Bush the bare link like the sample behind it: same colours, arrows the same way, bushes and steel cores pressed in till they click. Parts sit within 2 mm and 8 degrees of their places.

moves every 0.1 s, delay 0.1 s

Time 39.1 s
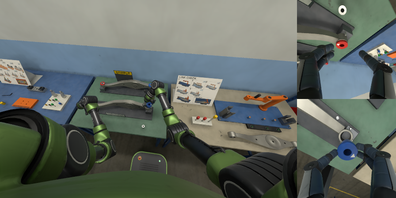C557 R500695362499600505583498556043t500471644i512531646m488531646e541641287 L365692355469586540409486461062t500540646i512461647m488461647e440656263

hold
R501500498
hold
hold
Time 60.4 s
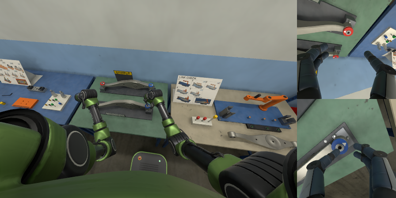C557 R501701364504600499579496439033t500475646i512525647m488525647e544650271 L372674361472586542404479481089t500554645i512447647m488448646e440656266

R542481487521504507500t500479500i500520500m500520500
R546487486522504508500t500476500i500524500m500524500
R546492486522504508500
R541496488522504508500
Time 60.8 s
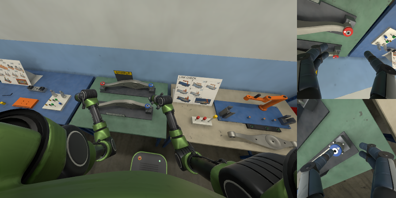C557 R514693361496597525575519437071t500455646i512543647m488543647e552656254 L372674361472586542404479481089t500554645i512447647m488448646e440656266

R534498490521504508500
R522499493515503505500
Rt500499500
hold
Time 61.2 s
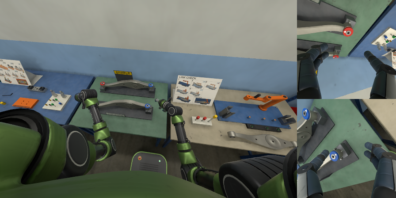C557 R526692358488588547570541441088t500447646i512552647m488552647e557658237 L372674361472586542404479481089t500554645i512447647m488448646e439656266

hold
hold
hold
hold
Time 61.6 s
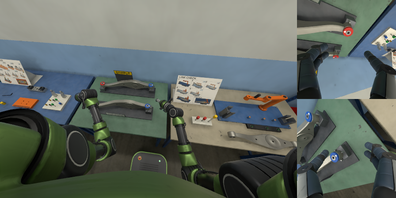C557 R527692358488587549569542442089t500446646i512553647m488553647e557658235 L372674361472586542404479481089t500554645i512447647m488448646e439656266

hold
hold
hold
hold
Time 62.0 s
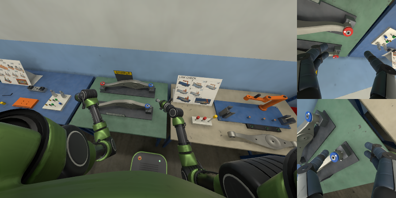C557 R526692358488586549569542442089t500446646i512553647m488553647e557658235 L372674361472586542404479481089t500554645i512447647m488448646e439656266

hold
hold
R501499499
hold
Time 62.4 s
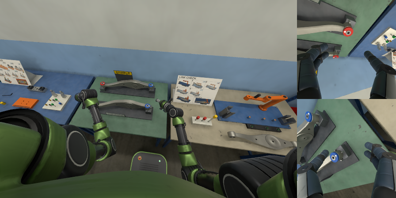C557 R526692358488587549569542442089t500446646i512553647m488553647e557658235 L372674361472586542404479481089t500554645i512447647m488448646e439656266

hold
hold
hold
hold
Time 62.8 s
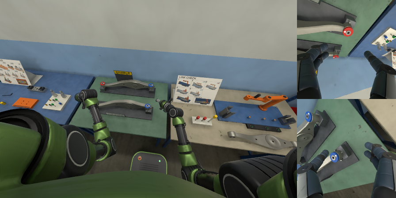C557 R526692358488587549569542442089t500446646i512553647m488553647e557658235 L372674361472586542404479481089t500554645i512447647m488448646e439656266

done
